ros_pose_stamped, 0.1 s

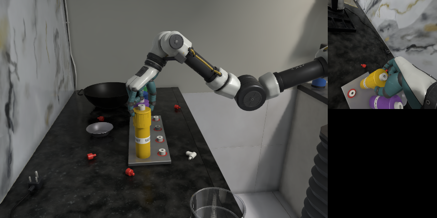R 658 -345 178, -1 0 -100, 95 31 -1, 34, tips 14 14 124, 15 81 125, 7 45 63, -10 43 56, -22 42 51. Base. Camera 838 435 503, -29 -88 -37, -95 31 0
pose: {position: {x: 0.6583, y: -0.3453, z: 0.1784}, orientation: {x: -0.588, y: -0.809, z: 0.002, w: 0.004}}
gripper: {position: 0.0338}
thumb: {thumb_x: 0.0144, thumb_y: 0.0143, thumb_z: 0.1242}
index: {index_x: 0.0148, index_y: 0.0812, index_z: 0.1253}
middle: {middle_x: 0.0066, middle_y: 0.0451, middle_z: 0.0628}
ring: {ring_x: -0.0102, ring_y: 0.0429, ring_z: 0.0561}
little: {little_x: -0.0220, little_y: 0.0420, little_z: 0.0505}
base: {forward: 0.0000, left: 0.0000, turn_left: 0.000}

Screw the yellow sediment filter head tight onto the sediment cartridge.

pose: {position: {x: 0.6575, y: -0.3455, z: 0.1761}, orientation: {x: -0.652, y: -0.758, z: 0.005, w: 0.004}}
gripper: {position: 0.0190}
thumb: {thumb_x: 0.0155, thumb_y: 0.0300, thumb_z: 0.1224}
index: {index_x: 0.0159, index_y: 0.0661, index_z: 0.1236}
middle: {middle_x: 0.0066, middle_y: 0.0452, middle_z: 0.0628}
ring: {ring_x: -0.0104, ring_y: 0.0431, ring_z: 0.0561}
little: {little_x: -0.0216, little_y: 0.0420, little_z: 0.0504}
